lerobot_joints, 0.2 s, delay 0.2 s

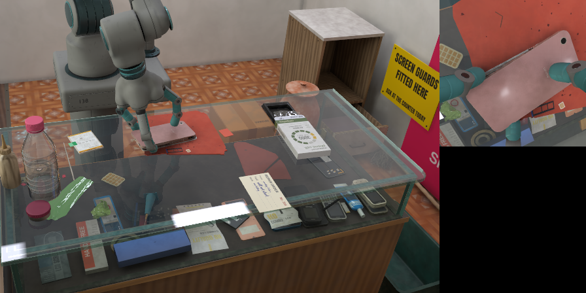R joints -9 -6 26 103 18 58 -43, 453 81 29, -6 26 -96, 74 66 13, 89, tips 0 -49 179, 52 30 179, -46 28 180. Camera 1498 -181 734, -76 32 -57, 35 94 7
{"j1.pos": -9.3, "j2.pos": -5.6, "j3.pos": 26.2, "j4.pos": 103.0, "j5.pos": 18.1, "j6.pos": 58.5, "j7.pos": -43.4, "grip.pos": 48, "thumb_x.pos": 0.0, "thumb_y.pos": -48.8, "thumb_z.pos": 179.2, "index_x.pos": 52.1, "index_y.pos": 30.2, "index_z.pos": 178.8, "middle_x.pos": -45.9, "middle_y.pos": 27.5, "middle_z.pos": 179.9}

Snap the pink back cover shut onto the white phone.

{"j1.pos": -9.8, "j2.pos": -5.9, "j3.pos": 26.2, "j4.pos": 103.3, "j5.pos": 18.0, "j6.pos": 58.3, "j7.pos": -43.1, "grip.pos": 46, "thumb_x.pos": 0.0, "thumb_y.pos": -46.8, "thumb_z.pos": 178.7, "index_x.pos": 51.6, "index_y.pos": 30.4, "index_z.pos": 178.7, "middle_x.pos": -44.3, "middle_y.pos": 25.8, "middle_z.pos": 179.5}
